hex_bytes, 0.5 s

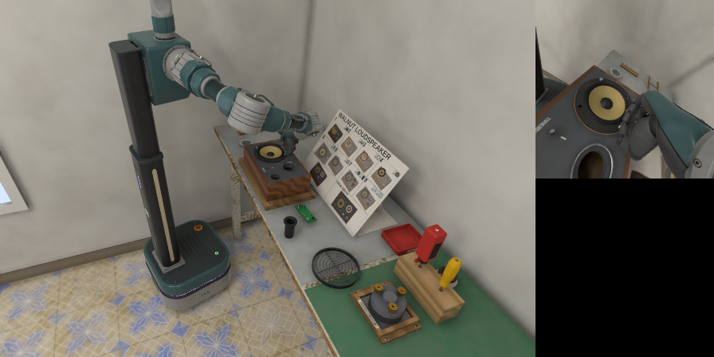R 97 780 1166, -10 99 2, -36 -6 93, 0, tips 18 35 106, 19 54 108, 7 44 64, -10 42 57, -22 41 52. Base. Camera 898, 2 62 79, 100 -3 0

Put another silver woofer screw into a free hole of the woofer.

80880182E800800800FFF800800800800800800800800800800800800800800800800800800
